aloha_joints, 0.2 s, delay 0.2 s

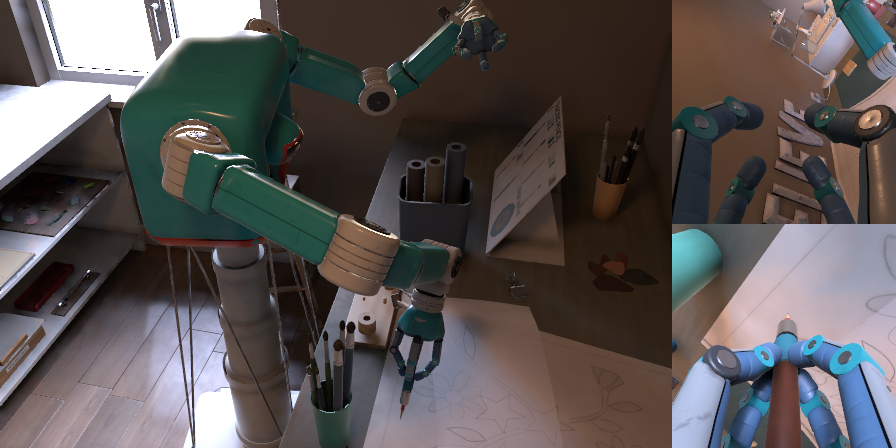R joints 74 49 -102 95 80 -84 77, 393 -335 118, -20 -44 -88, 96 -25 -10, 11, tips 0 -11 124, 13 0 123, 0 13 123, -12 0 124. L joints 55 20 12 79 -77 91 -151, 530 143 547, -1 -100 -1, -96 1 -27, 39, tips 0 26 123, 26 0 123, 0 -27 123, -27 0 124. Torso joints 545. Base. Camera 352 -1133 1031, -9 81 -59, 100 8 -4
[0.955, 0.352, 0.212, 1.372, -1.341, 1.591, -2.632, 0.31, 0.000, 0.026, 0.123, 0.026, 0.000, 0.123, 0.000, -0.027, 0.123, -0.027, 0.000, 0.124, 1.283, 0.859, -1.786, 1.661, 1.402, -1.460, 1.348, 0.09, 0.000, -0.011, 0.124, 0.013, 0.000, 0.123, 0.000, 0.013, 0.123, -0.012, 0.000, 0.124, 0.545, 0.000, 0.000, 0.000]

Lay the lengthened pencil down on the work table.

[0.956, 0.352, 0.212, 1.372, -1.341, 1.591, -2.630, 0.31, 0.000, 0.027, 0.123, 0.026, 0.000, 0.123, 0.000, -0.027, 0.123, -0.027, 0.000, 0.124, 1.301, 0.661, -1.934, 1.771, 1.332, -1.609, 1.214, 0.00, -0.001, 0.008, 0.112, -0.009, 0.001, 0.109, -0.003, -0.013, 0.105, 0.014, 0.001, 0.106, 0.544, 0.000, 0.000, 0.000]
